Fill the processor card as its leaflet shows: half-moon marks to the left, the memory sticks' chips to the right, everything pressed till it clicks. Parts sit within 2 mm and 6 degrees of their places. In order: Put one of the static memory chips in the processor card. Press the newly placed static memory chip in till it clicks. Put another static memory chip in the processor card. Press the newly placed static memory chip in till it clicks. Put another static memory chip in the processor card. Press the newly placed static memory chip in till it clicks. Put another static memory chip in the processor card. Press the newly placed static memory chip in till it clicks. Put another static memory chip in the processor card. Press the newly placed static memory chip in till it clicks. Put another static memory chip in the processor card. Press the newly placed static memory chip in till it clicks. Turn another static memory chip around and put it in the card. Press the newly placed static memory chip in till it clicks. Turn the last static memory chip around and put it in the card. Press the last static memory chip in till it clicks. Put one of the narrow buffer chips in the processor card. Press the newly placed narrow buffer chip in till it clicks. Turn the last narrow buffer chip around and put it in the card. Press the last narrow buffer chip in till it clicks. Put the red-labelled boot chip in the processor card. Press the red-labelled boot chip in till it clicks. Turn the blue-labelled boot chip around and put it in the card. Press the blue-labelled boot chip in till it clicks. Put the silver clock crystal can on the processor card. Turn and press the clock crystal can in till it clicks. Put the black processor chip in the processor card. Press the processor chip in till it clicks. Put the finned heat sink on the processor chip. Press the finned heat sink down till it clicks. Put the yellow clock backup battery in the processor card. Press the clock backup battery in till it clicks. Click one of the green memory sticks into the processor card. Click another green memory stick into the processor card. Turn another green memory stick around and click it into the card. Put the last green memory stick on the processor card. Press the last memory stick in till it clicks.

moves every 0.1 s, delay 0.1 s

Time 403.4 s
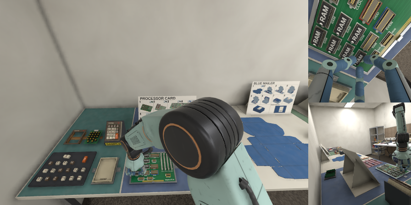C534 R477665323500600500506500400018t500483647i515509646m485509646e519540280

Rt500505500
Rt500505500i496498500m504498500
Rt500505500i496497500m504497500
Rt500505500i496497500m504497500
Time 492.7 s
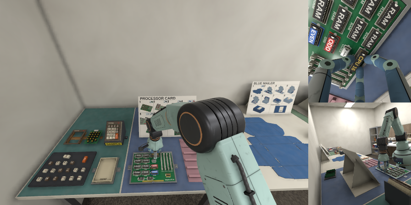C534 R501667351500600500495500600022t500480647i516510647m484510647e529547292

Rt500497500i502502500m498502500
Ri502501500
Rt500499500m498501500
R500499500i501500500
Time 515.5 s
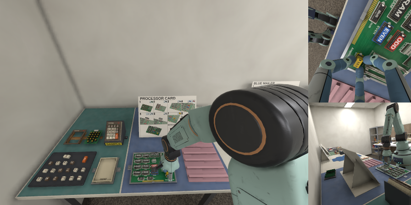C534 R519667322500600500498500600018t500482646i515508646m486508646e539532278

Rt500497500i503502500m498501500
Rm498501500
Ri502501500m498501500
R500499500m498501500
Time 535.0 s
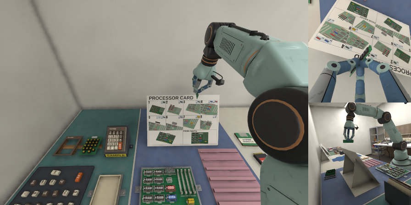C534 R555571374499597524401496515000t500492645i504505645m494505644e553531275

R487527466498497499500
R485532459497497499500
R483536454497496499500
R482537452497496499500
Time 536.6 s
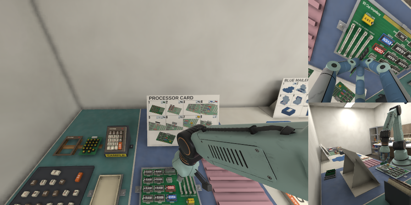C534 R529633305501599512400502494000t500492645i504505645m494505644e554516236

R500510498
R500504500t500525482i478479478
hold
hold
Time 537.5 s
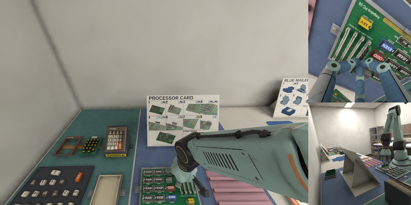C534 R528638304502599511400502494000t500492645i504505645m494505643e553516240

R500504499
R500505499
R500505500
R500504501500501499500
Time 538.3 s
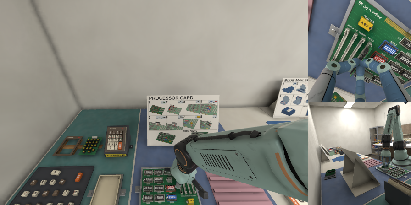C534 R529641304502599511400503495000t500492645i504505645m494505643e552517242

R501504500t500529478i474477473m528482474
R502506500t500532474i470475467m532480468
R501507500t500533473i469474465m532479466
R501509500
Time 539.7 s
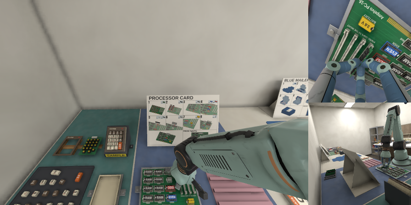C534 R529643304502599511400503495000t500493644i504506645m494506643e551517243

Rt500498500i502501500m499501500
Rt500499499m501499499
R501501500
R501499500
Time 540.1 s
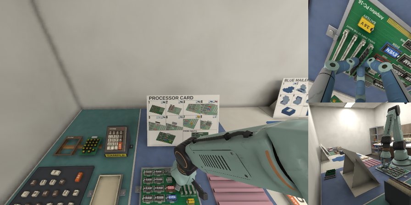C535 R529644304502599511400503495005t500490645i507508646m493508644e551517244

R500494500
R500489500i499499499
R500489500
R500491501t500495500i506503499m496501500
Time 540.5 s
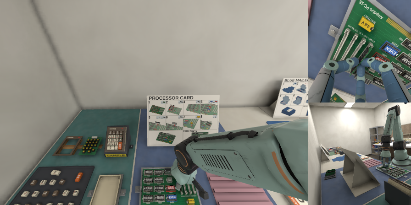C535 R529641304502599511400503495004t500490644i507508646m493507644e552517242

R502486504t500493501i508503500m494502501
R505479508t500493502i508502501m493503502
R509473515501501500500m494502502
R513468523502502501500t500498501m496501502
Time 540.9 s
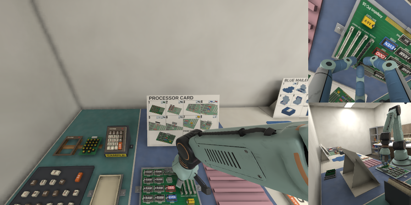C534 R530635305502599511400503495016t500484645i514510646m488508645e553516238

R518466530502503501500
R522464537502503501500
R524465541502503501500t500499500i501500500m499500500
R525467542502503500500m499500500
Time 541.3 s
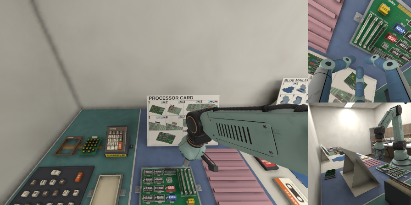C534 R538620318501599514400501499020t500482646i516510646m484509646e553515236

R525469541503503500500
R525468542503503501500
R525468541503504501500
R525468542503504500500
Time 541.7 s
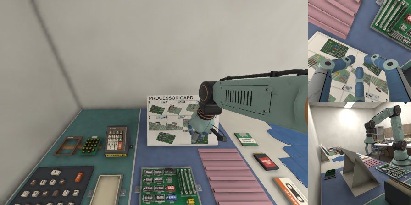C534 R549605336500599517400500503022t500481646i516510646m484509646e552517244

R524469542503503500500
R525469542503503501500
R525469542503503501500
R524469540503503501500
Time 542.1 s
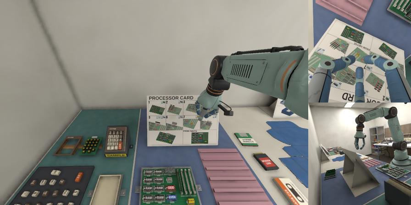C534 R560591355500598520400498509022t500481646i516510646m484509646e554521256

R522472537502503501500
R521475534502503501500
R516480528502502500500
R511486520502502500500
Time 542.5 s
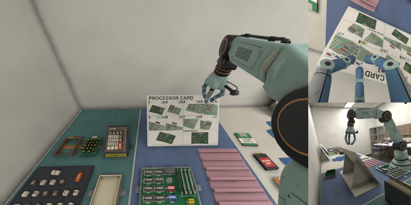C534 R570578371499597523401496513022t500481646i516510646m484509646e558529272

R507491512
R504495507
R502497503
hold
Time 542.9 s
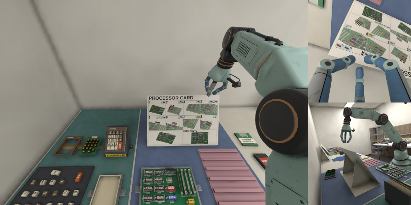C534 R573573377500597524401496515022t500481646i516510646m484509646e560534279

hold
hold
B505500500
B516498500
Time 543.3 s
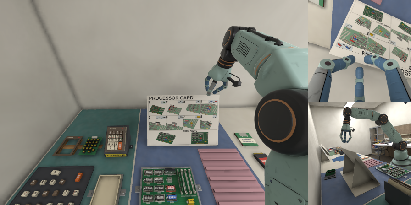C534 R574573377500597525401496515022t500481646i516510646m484509646e560534279

B532496499
B545494498
B551493498
B549493499
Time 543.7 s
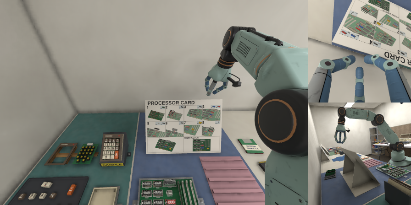C534 R574573377500597525401496515022t500481646i516510646m484509646e560534276

B541494499
B526496500
R499498497
hold
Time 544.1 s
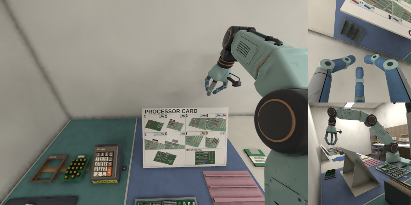C535 R574573377500597524401496515022t500481646i516510646m484509646e560534278

hold
hold
hold
hold
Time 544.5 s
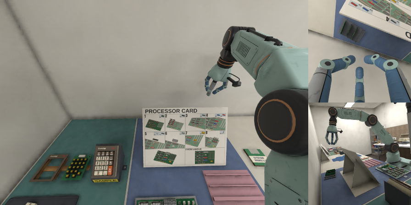C535 R573573377500597525401496515022t500481646i516510646m484509646e560534279

hold
R500502502
R500506505500499500500
R501511509499498499500
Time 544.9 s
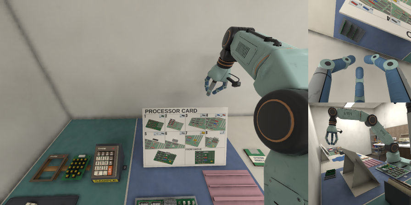C534 R573574378500597524401496515022t500481646i516510646m484509646e560534280

R502517513499497498500
R502526519499496498500
R503533523498496498500
R505541526497496498500
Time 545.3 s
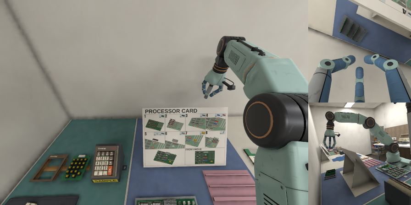C534 R574583385501597523400499510022t500481646i516510646m484509646e561539286

R506546526497497498500
R507549522497499499500
R509552517496500499500
R511553509496503500500
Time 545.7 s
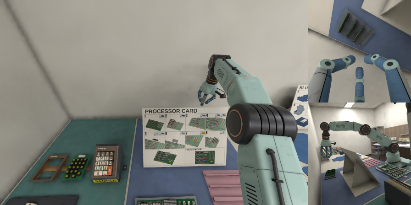C534 R577603395502599517400501506022t500481646i516510646m484509646e563554298

R512553503496505501500
R511548498497506501500
R508543496498505501500
R505534496499503501500
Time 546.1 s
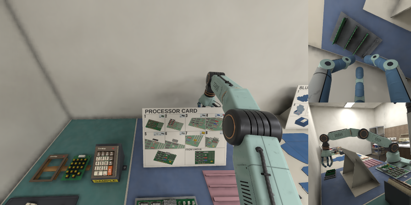C535 R582625396502599511401501513022t500481646i516510646m484509646e565562303

R503525498
R501516499500501500500
R500509500
hold
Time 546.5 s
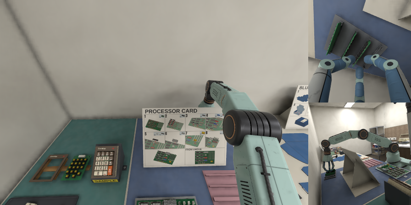C534 R583635395502599510401500516022t500481646i516510646m484509646e566563304

R500501500
hold
hold
R499505500
R499510500
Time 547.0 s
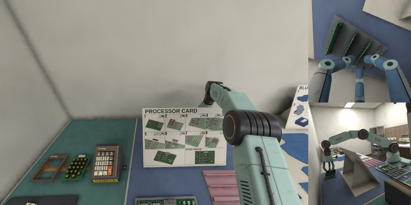C534 R583636395502599510401500515022t500481646i516510646m484509646e566563304

R499512500
R500512501500501500500
R500509501
R500506500
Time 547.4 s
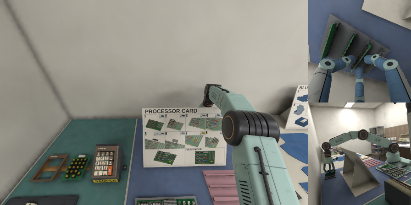C534 R583641395502599510401500516022t500481646i516510646m484509646e566565304

hold
R500502500
Rt500504500i496498500m504498500
R500500500
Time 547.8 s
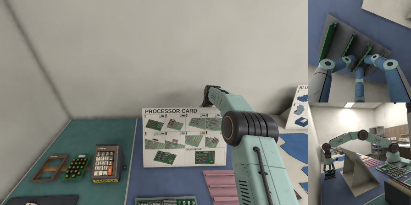C534 R583642395502599511401500516022t500481646i516510646m484509646e566565305

Rt500504500i496498500m504498500
Rt500504500i496497500m504498500
Rt500504500i496497500m504498500
Rt500504500i496497500m504497500
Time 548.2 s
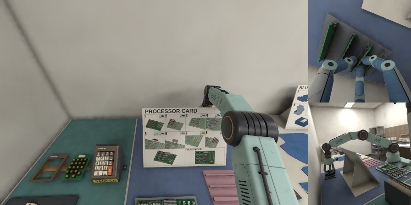C534 R583642395502599511401500516012t500486646i512507646m488507647e566565305

Rt500504500i496497500m504497500
Rt500499500i495497500m502498500
Ri495497500m500500499
Rt500506497i494496496m506496496
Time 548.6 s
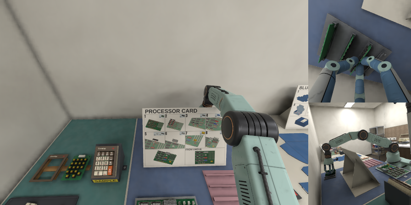C534 R583642395502599511401500516006t500488647i509505647m491505647e566565305

Rt500517492i483489487m518489488
Rt500525485i474484476m528484478
Rt500526483i471482473m529483475
R500498500
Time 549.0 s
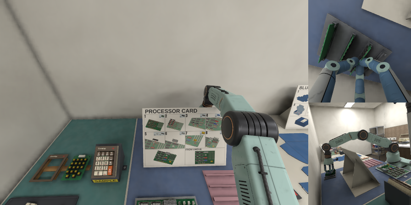C534 R583642395502599511401500516000t500490646i505504646m494504645e566565305

R500495500m528483475
R500492500
R500490500
R500491500
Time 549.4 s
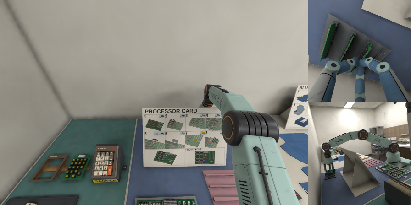C534 R583641395502599511401500516000t500491646i505504646m495504645e566565304

R500494500
R500497500
hold
hold
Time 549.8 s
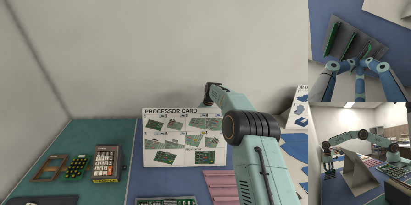C534 R583638395502599511401500516000t500491646i505504646m495504645e566564304

hold
R500497500
R500492500
R498484501500499500500
R496475502
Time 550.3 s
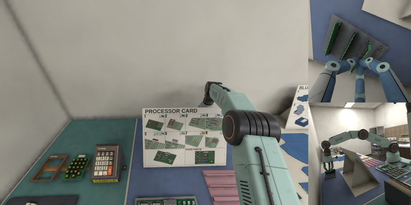C534 R583636395502599510401500516000t500491646i505504646m495504645e566564304

R490465502501498500500
R485457503501497500500
R478448501502496499500
R474445498503496499500
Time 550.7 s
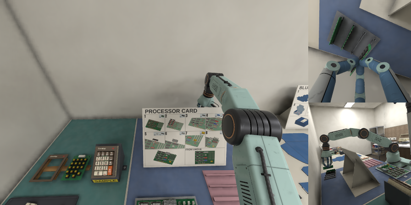C534 R579621396501599512401500513000t500491646i505504646m495504645e564562303

R472443492504497500500
R473444486504499501500
R475446480504501501500
R476447475504502501500
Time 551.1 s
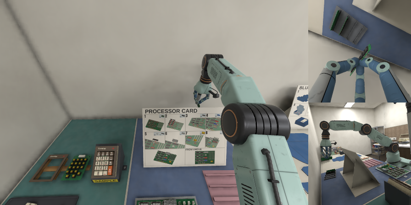C534 R567597393502598518400500509000t500491646i505504646m495504645e559552297

R479453473503503502500
R483459475502503502500
R487468480502502502500
R491476485502502502500
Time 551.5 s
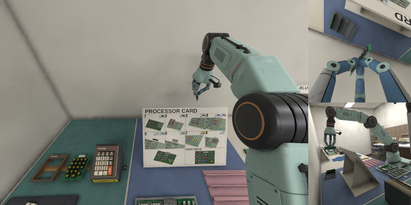C534 R558576382500597523401497513000t500491646i505504646m495504645e554538284

R494485490
R497492495
R499497498
hold
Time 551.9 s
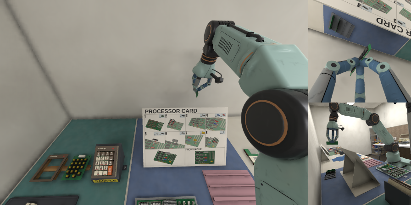C534 R555569377499597525401495515000t500491646i505504646m495504645e554534279

R500500500500501500500
hold
hold
B499500500
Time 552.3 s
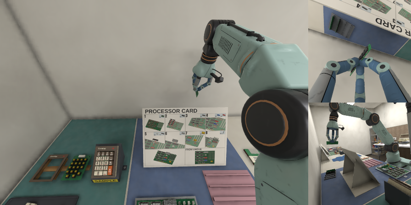C534 R555568377499597525401495516000t500491646i505504646m495504645e554533279

B490500500
B476500500
B461500500
B452500500
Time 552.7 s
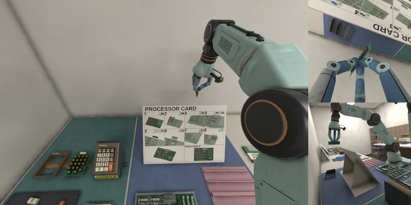C535 R555569377499597524401495516000t500491646i505504646m495504645e553533280

B449500500
B454500500
B467500500
B482500500
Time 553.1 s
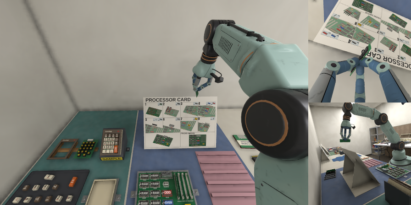C534 R555568377499597525401495516000t500491646i505504646m495504645e553534282

hold
hold
hold
hold
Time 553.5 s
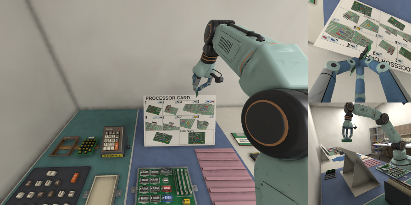C535 R555569377499597524401495516000t500491646i505504646m495504645e554533278

hold
hold
hold
R499502497
R498505494
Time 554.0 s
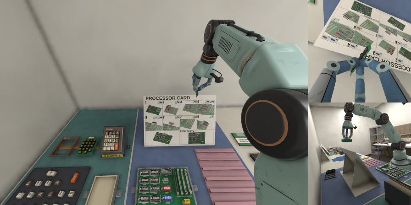C535 R555568377499597525401495516000t500491646i505504646m495504645e554533279

R496509488499499500500
R493515482499498499500
R490521473499498499500
R488527465498498499500
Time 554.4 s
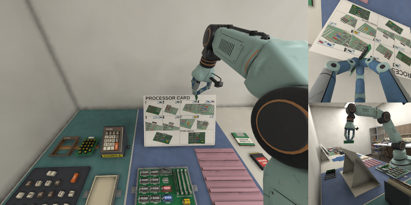C535 R553573372499597524401496514000t500491646i505504646m495504645e553529272

R486533459497497499500
R484537454497496498500
R483537453497496498500
R483538452497497499500
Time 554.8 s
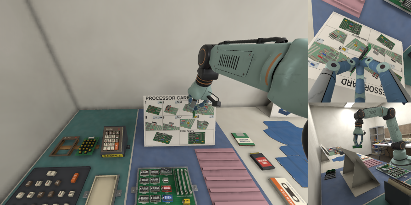C534 R547587355500598521401498510000t500491646i505504646m495504645e551521255

R483537453497497499500
R483538453497496499500
R483539453497496499500
R484538453496497499500
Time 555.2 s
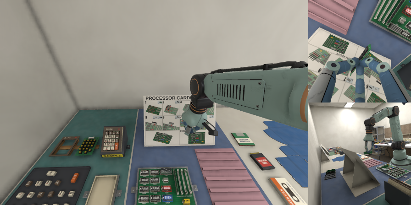C534 R539604334501598518400501505000t500491646i505504646m495504645e552516241

R484539454496497499500
R485540457497497499500
R486540462498497499500
R489537469498497499500
